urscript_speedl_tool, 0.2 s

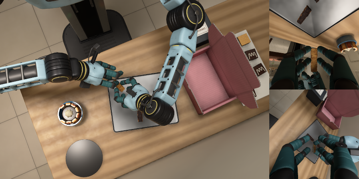R -63 863 164, 64 77 5, 67 -51 -54, 21, tips 19 -19 131, 19 18 131, -19 19 131, -19 -19 131. L -32 914 121, -49 78 39, -62 1 -79, 15, tips 19 16 131, 19 -15 131, -19 -16 131, -19 16 131. Base. Camera 1060, 1 99 13, 100 -1 0

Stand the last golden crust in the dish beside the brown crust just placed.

speedl(in_tool([-0.016, 0.000, 0.029, 0.00, 0.00, 0.00]), a=5) # right
rq_move(232) # right
set_thumb([0.000, 0.013, 0.000]) # right
set_index([0.000, -0.015, 0.000]) # right
set_middle([0.000, -0.015, 0.000]) # right
set_ring([0.000, 0.012, 0.000]) # right
speedl(in_tool([0.000, 0.000, 0.000, 0.00, 0.00, 0.00]), a=5) # left
rq_move(221) # left
set_thumb([0.000, 0.000, 0.000]) # left
set_index([0.000, 0.000, 0.000]) # left
set_middle([0.000, 0.000, 0.000]) # left
set_ring([0.000, 0.000, 0.000]) # left
set_base([0.000, 0.000, 0.00])
